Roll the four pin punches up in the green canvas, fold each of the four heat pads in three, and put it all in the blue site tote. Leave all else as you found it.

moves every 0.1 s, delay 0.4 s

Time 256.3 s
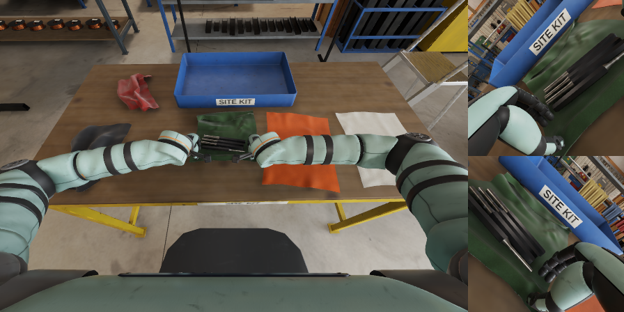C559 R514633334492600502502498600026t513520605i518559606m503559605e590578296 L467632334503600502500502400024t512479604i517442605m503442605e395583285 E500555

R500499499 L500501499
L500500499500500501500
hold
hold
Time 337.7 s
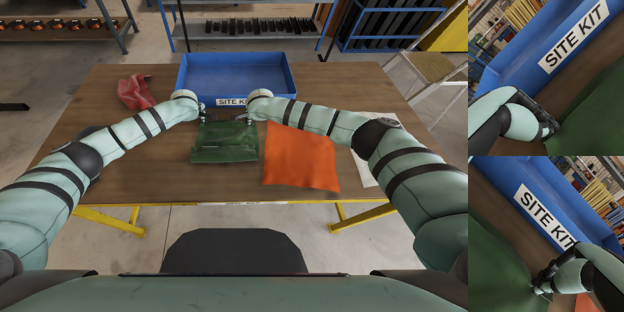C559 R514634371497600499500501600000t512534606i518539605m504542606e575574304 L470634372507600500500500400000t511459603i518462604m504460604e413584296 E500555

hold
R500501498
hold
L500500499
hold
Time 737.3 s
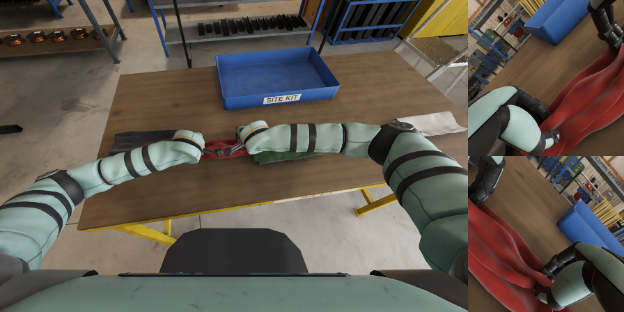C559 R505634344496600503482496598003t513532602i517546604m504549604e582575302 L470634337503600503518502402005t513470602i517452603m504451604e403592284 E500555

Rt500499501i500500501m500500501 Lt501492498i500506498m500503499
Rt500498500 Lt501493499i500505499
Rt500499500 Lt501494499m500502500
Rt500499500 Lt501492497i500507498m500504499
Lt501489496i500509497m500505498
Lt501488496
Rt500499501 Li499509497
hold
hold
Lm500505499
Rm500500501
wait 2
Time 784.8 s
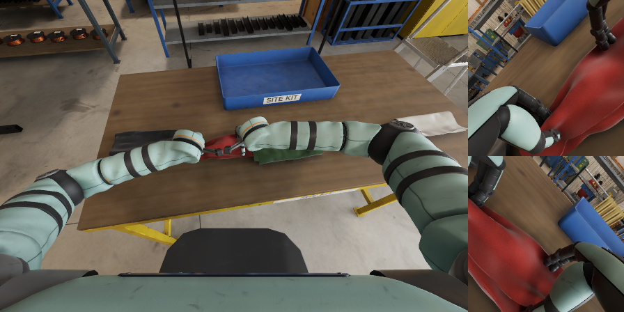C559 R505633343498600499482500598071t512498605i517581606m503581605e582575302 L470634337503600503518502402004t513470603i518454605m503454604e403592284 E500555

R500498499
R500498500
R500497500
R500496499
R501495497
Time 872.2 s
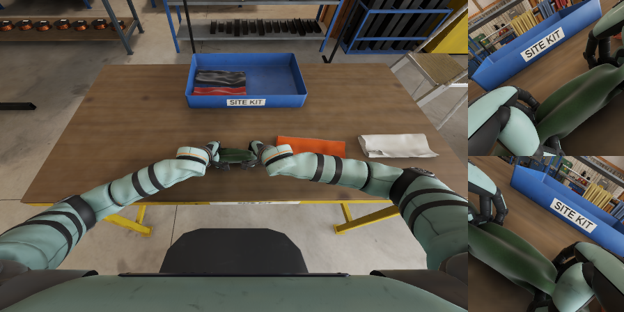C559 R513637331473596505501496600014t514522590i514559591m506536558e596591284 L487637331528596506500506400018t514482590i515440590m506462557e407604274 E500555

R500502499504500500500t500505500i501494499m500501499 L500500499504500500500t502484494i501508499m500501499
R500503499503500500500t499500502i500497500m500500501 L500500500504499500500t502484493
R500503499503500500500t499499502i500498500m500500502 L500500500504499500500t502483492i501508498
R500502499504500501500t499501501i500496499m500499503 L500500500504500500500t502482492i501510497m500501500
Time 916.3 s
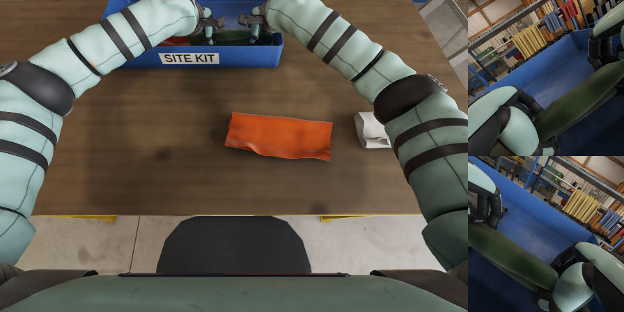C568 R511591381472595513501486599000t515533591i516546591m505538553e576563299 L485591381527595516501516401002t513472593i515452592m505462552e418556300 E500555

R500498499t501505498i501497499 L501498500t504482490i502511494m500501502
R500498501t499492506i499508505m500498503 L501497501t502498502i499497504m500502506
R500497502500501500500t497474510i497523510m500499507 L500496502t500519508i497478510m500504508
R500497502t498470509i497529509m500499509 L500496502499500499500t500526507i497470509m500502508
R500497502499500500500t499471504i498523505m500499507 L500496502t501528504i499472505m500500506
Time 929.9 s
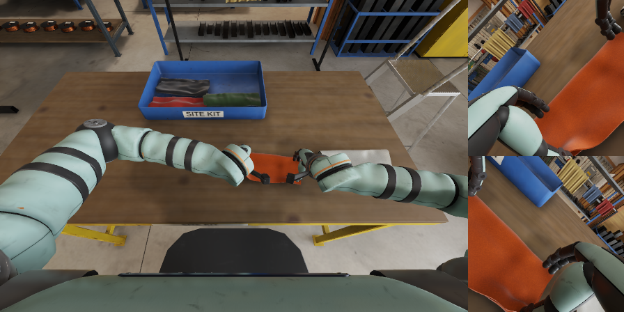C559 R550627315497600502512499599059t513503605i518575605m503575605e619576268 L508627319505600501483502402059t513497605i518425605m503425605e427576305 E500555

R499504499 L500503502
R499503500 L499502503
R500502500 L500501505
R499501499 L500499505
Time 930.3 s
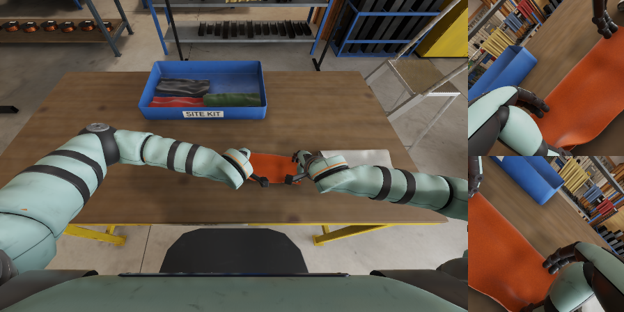C559 R550630315497600502512499599059t513503605i518575605m503575605e619578267 L508631319505600501482502402059t513497605i518425605m503425605e427578304 E500555

R499500499 L500498503
hold
L499499500
hold
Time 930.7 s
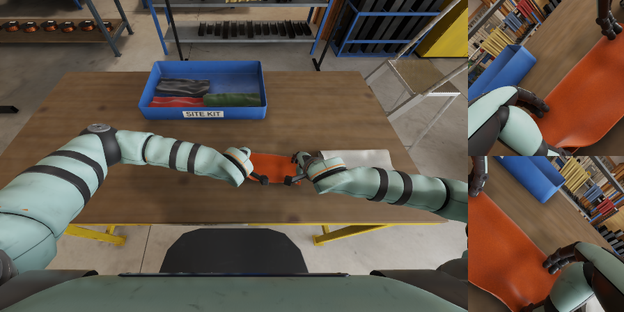C559 R550632316497600502512499599059t513503605i518575605m503575605e619579267 L508632321505600501482502402059t513497605i518425605m503425605e428578304 E500555

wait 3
R499499499 L499500499
R499500499 L499501499
R499500499 L500502499
R499500499 L500502499
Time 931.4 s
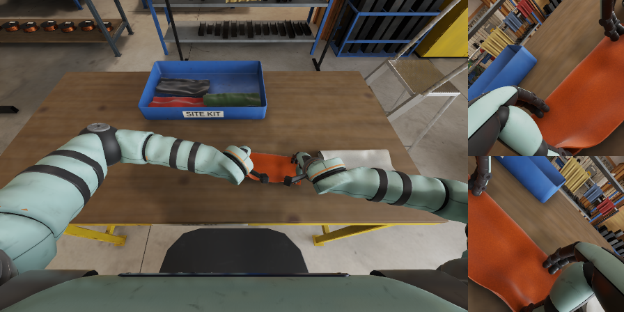C559 R550632316497600502512499599059t513503605i518575605m503575605e619579267 L508632322505600501483502402059t513497605i518425605m503425605e428578304 E500555

L499501499t500499500
R499500499 L499501499
R499500499 L499502499
L499502499
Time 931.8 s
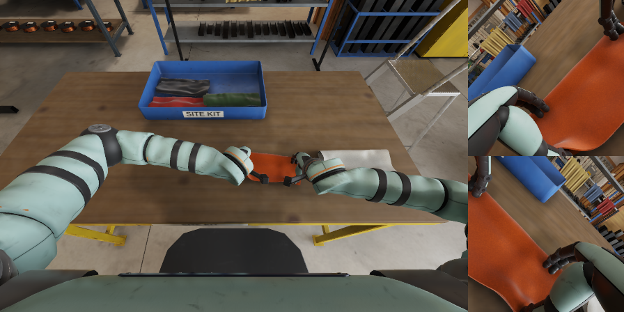C559 R550633316497600502512499599059t513503605i518575605m503575605e619579267 L508633322505600501483502402060t513497605i518425605m503425605e428578304 E500555

R499500499 L499502499
hold
hold
R500499500 Lm500500501
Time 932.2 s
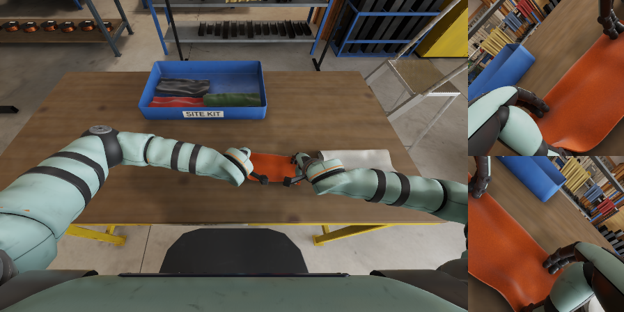C559 R550633316497600502512499599059t513503605i518575605m503575605e618579267 L508634322505600501483502402059t513497604i518425605m503424605e428579304 E500555

hold
Rt499500500
hold
R499500499499500500500 L499502500498500500500i500499500
R499500500498500500500 L499502500497500501500
R499500500 Lm500500502
L499502499
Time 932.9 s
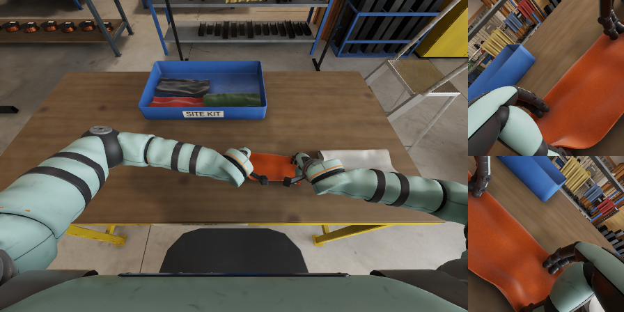C559 R550634316497600502512499599059t513503605i518575605m503575605e618580267 L508634322505600502482503402059t513497604i518425605m503424605e428579304 E500555

R499500499
R499501499m500501501 L499502499
hold
hold
Rt500504500i500495500m500495501 Lt500495500i500505500m500505500
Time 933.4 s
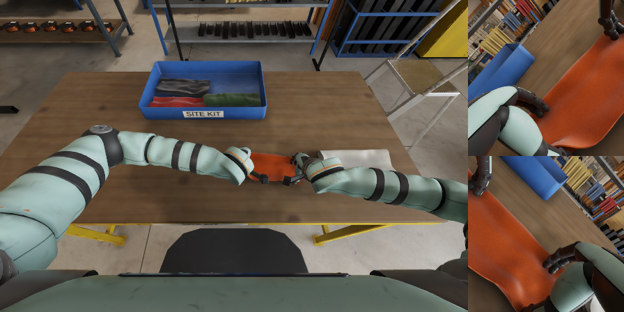C559 R550634316497600500512500599060t512503605i518575605m503575605e618580268 L508634322504600501482502402059t513497604i518424605m503425605e428579304 E500555

Rm500495500
Rt500504500i500495500 Lt500495500
R499502499t500504500i500495500m500495500 Lt500495500i500505500m500505500
Rt500504500i500495500m500495500 Li500505500m500505500
Rt500504500i500495500 Lt500496500i500505500
R499501498t500504500i500495500m500495501 Lt500496500i500505500m500505501
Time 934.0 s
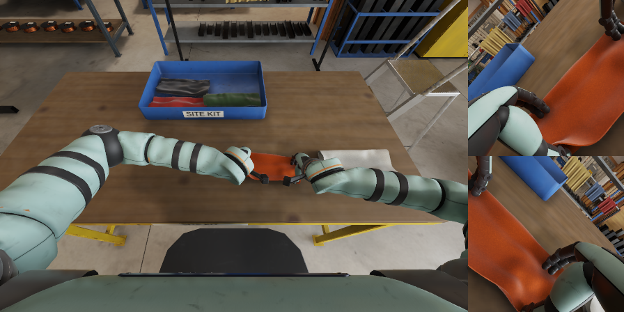C559 R550634316497600501512500599055t512505605i518571605m503574605e618580267 L508634322504600501482501402053t513493605i518428605m504426605e428579304 E500555

Rt500505500i500495500m500495501 Lt500496500i500505500m500505501
Ri500495500 Lt500496500i500505500
Rt500504500i500495500m500495500 Lt500496500i500505500m500505500
Rt500504500i500495500m500495500 Lt500496500i500505500m500505500
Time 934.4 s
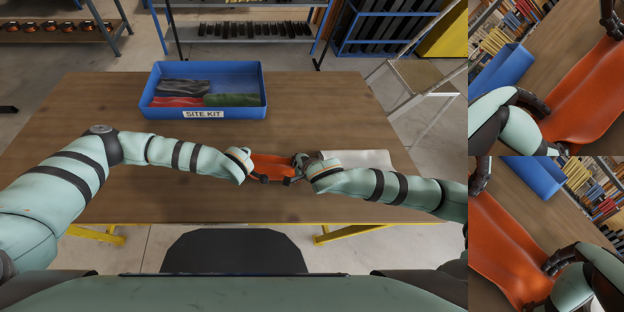C559 R550634316497600501512500599049t512508605i518568605m503570605e618580267 L508634322504600501482501402046t513489605i518431605m504428605e428579304 E500555

Rt500504500i500494500m500495500 Lt500496500i500505500
Rt500505500i500494500m500495500 Lt500496500i500506500m500504501
Ri500494500 Lt499496500i500506500m500504501
Rt500505500i500494500m500496501 Lt499496500i500506500m500504501
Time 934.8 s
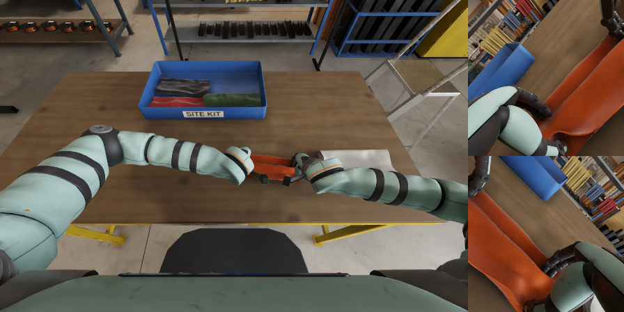C559 R550634316497600501512500599041t512511605i518563606m503567605e618580267 L508634322504600501482501402038t513485605i518436606m504432605e428579304 E500555

Rt500505500i500493500m500496501 Lt500496500i500507500m500505501
Rt500506500i500493500m500496501 Lt500495500i500507499m500505500
Rt500506500i500492499m500495500 Lt500495500i500508499m500505500
Rt500506500i500492499m500495500 Lt500495500i500508499m500505500
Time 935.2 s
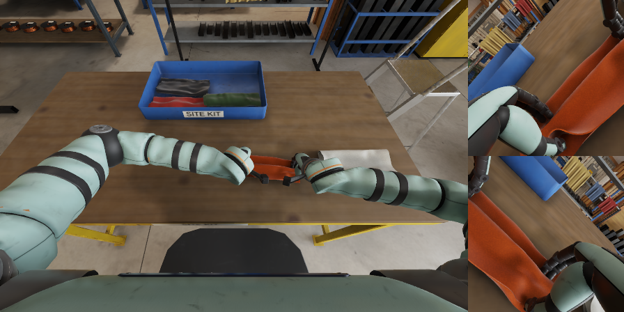C559 R550634316497600500512500599034t512513605i518558606m504562605e618580267 L508634322504600500482501402031t513481605i518440606m504435605e428579304 E500555

R500501499t500507499i500492499m500495500 Lt500495500m500504501
Rt500507499m500495500 Lt500495500i500506500m500504501
Rt500507499i500493499m500495500 Lt500494500i500506500m500504501
Rt500506500i500493499m500495500 Lt500494499i500507499m500505500
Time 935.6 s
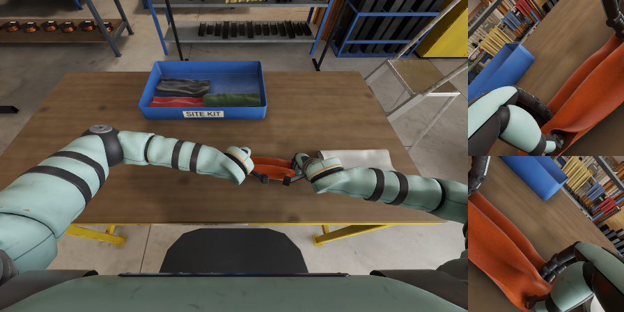C559 R550634316497600500512500599026t512516605i518552606m504557605e618580267 L509634322504600500482501402020t513477605i518446606m504441605e428579304 E500555

Rt500505500i500493499m500495500 Lt500494499i500508499m500505500
Rt500501500i500493499m500495500 Lt500494499i500508499m500505500
Ri499496499m500495500 Li500502499m500505500
Ri499498499m500494500 Lt499499500i500501499m500505500
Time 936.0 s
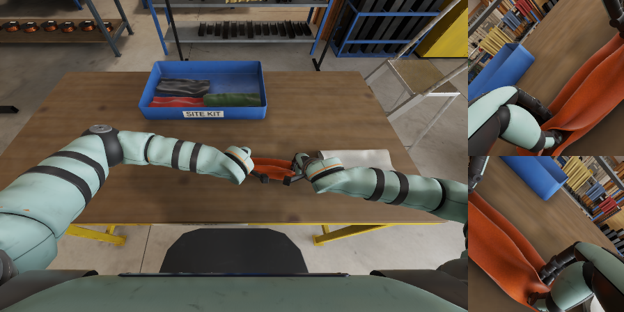C559 R550634316497600500512500599016t513521604i518547606m504552605e618580267 L509634322504600500482501402011t513472605i518451606m504446605e428579304 E500555

Rm500494500 Lt500497499i499502499m500502500
Rt500504499i500496499m500498499 Lt500489497i499509497m500503499
Rt501511498i500493498m500497498 L499502498t501482494i499513495m500504498
R499501498t501518496i499490496m500495497 Lt502478492i499515494m500506497
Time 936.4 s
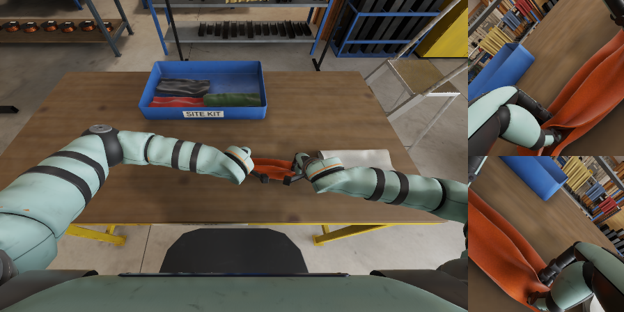C559 R550634316497600500512500599013t513520605i518543606m504548606e618579267 L509634322504600500482501402007t513472605i518454607m504450606e428579304 E500555

Rt501521495i498489495m500494497
Rm500494497
Rt502519494i498489495m500493497 Lm500502499
R499502499
Rt501520494
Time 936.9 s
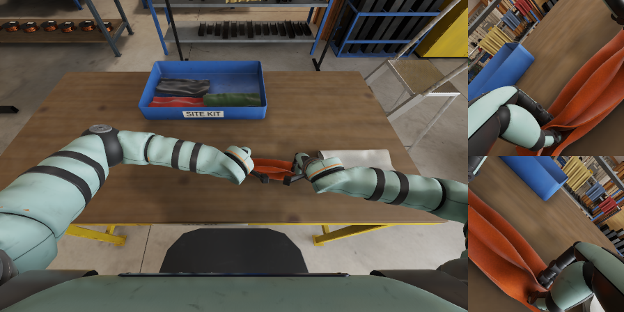C559 R550634316497600500512500599009t513522605i518539604m504547605e618579267 L509634322504600500482501402004t513472605i518457606m504453605e428579304 E500555

R500501499 L498503499
hold
hold
R500502499m501493497 L498502499
hold
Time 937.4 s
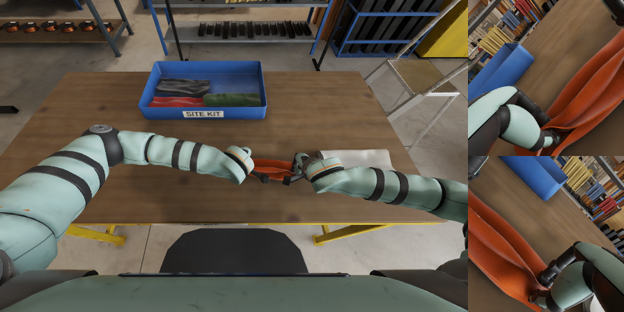C559 R550634316497600500512500599006t512523605i518539604m503545605e618580268 L509634322505600500482500402003t510471605i514457605m504455604e428579304 E500555

hold
hold
R500501499
hold
hold
L498503499
hold
R499502499 L498502499
Rt502520494
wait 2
R500500499 L498501499
R500499499 L498499500
R499497499 L498497500
R499494499 L498495499
R499492499 L498493499
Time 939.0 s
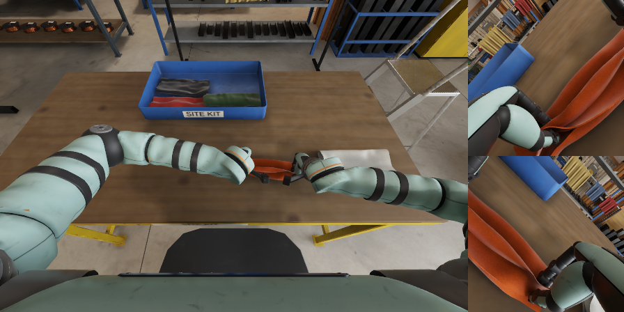C559 R550634316497600500512500599006t513523605i518539604m503545605e618580268 L509634322504600500482500402003t510471605i514457605m504455604e428579304 E500555

R499491500 L498491500
R499490501 L498489500
R498489501 L497489501
R498488501 L497489502
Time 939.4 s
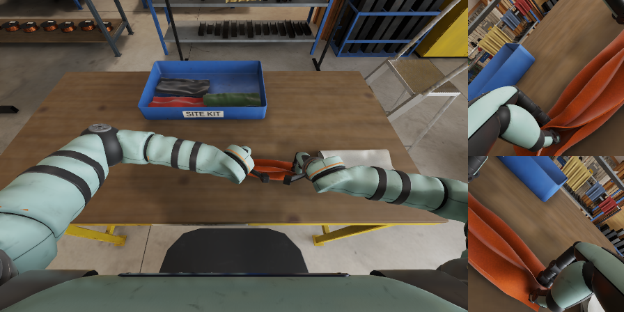C559 R550632316497600500512501599005t512524605i518539604m503544605e618579267 L508633322504600499482500402002t510471605i514457605m504455604e428578304 E500555

R498488502 L498488502
R498488503 L498487502
R498489502 L498488502
R498491501 L497491502
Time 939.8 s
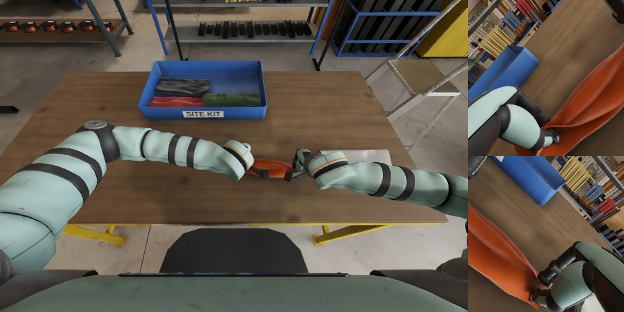C559 R549628316497600500512500599004t512524605i518539604m504544605e618578268 L508629322504600499483500402002t510471605i514457605m504455604e427576305 E500555

R498493501 L497493502
R498495501
hold
hold
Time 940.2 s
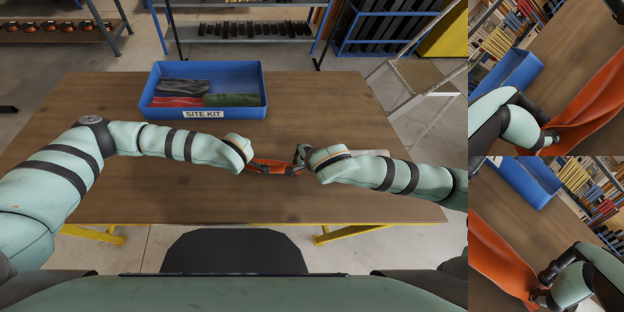C559 R549624318497600500512500599004t512524605i518539604m504543605e618576270 L507624324504600499482500402002t510471605i514457605m504455604e427574306 E500555

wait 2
R498493504501499500500 L498492503
R496486510 L495484509501499500500
R493480516502498499500 L492479514502498501500
R491477520502497499500 L491476518502498501500e495481505
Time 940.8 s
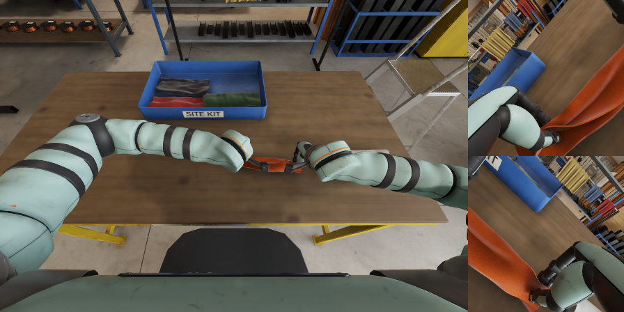C559 R548622318497600500512500599004t512524605i518539604m504543605e618575271 L507623324504600499483500402002t510471605i514457605m504455604e426573306 E500555

R490479522502497499500 L490478519502498501500e493482504
R489483523502498499500 L488482520e492487502
R487486523502498500500 L486486521502499500500e489490500
R484488524502498500500 L484488522502498500500
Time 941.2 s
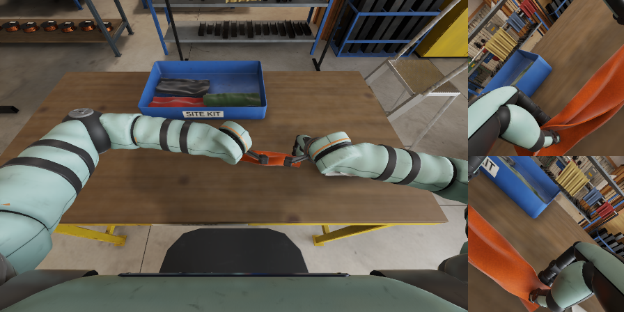C559 R547617323497600502510499599004t512524605i518539604m504543605e617573275 L505618328504600501484501401002t510471605i514457605m504455604e425569307 E500555

R482489525502498500500 L482489523502498500500
R481490525502498500500 L480491523502498500500
R480491526502498500500 L479492523
R479492527 L479492524502499500500
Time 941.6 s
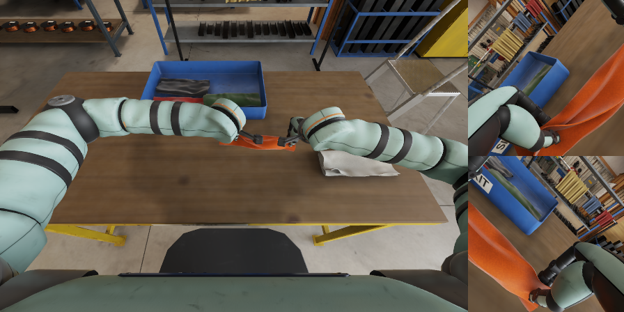C559 R542610334498600504507496600004t512524605i518539604m504543605e612571282 L501610338503600503486504401002t510471605i514457605m504455604e421563308 E500555

R480492527502499500500 L479492525502498500500
R480493527503498500500 L480492525
R482494527 L482493525502499499500
R484494528502499500500 L484494526502498499500
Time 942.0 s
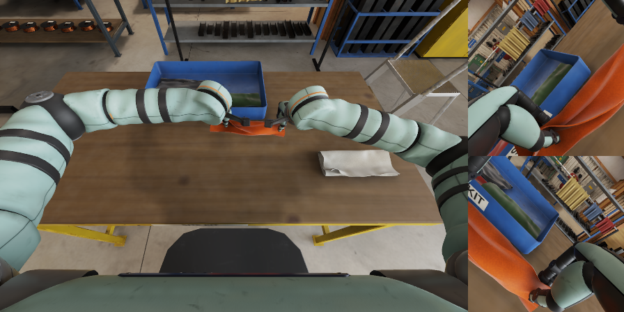C559 R534607346498600506504494600004t512524605i518539604m504543605e603571291 L493607349502600505489506401002t510471605i514457605m504455604e415560307 E500555

R487494529502499500500e481494513 L487495526502498500500
R491496529503498500500e483494511 L490496526
R494497529 L494496527502499500500
R497497529502499500500 L497496527502499500500
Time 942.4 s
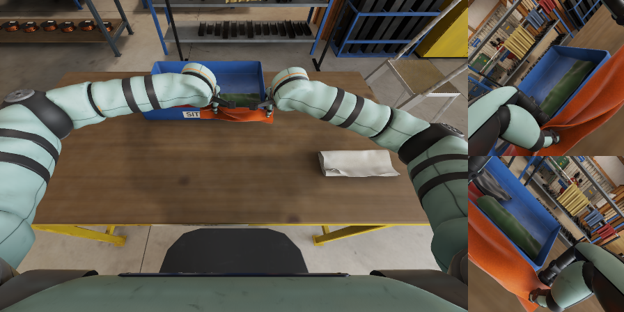C559 R526604358498600507502493600004t512524605i518539604m504543605e593570298 L484604361503600508491508401002t510471605i514457605m504455604e411558306 E500555

R499497530503499501500 L498497528502498500500
R499497531503499501500 L499497529503498499500
R500497531503499500500 L500497529503499500500
R500498531503499500500 L500497528503499500500e521497506
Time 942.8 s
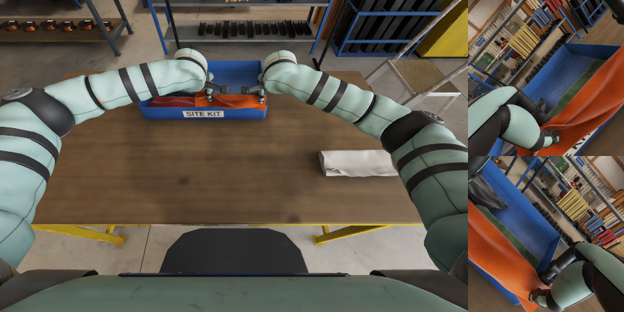C559 R521602372498600510500490600004t513524605i518539604m504543605e585567303 L480602373503600509493510401002t510471605i514457605m504455604e413557306 E500555

R500498528503499500500 L500497525
R501498522503499500500 L500497521502499500500
R501498516 L501498516502499500500
R501498512 L501498510502500500500
